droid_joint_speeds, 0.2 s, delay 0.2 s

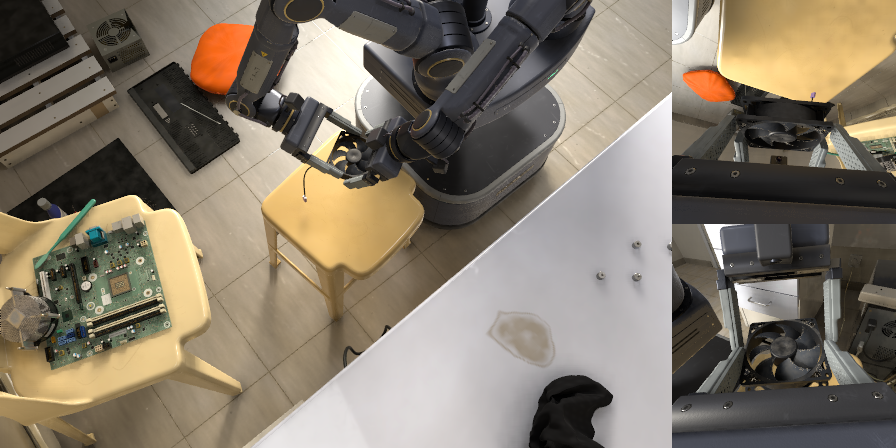R joints 121 29 4 109 -146 -88 -173, 66 -434 576, 79 45 -42, 50 -87 0, 91. L joints -69 80 10 57 25 55 90, 96 -417 571, -53 -31 -79, 50 -87 0, 110. Torso joints 178. Camera 541 -777 1603, -33 21 -92, 62 79 -4

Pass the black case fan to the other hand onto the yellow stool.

[0.00, 0.00, 0.00, 0.00, 0.00, 0.00, 0.00, 0.26, 0.00, 0.00, -0.01, -0.01, 0.00, 0.02, 0.01, 0.26, 0.000]
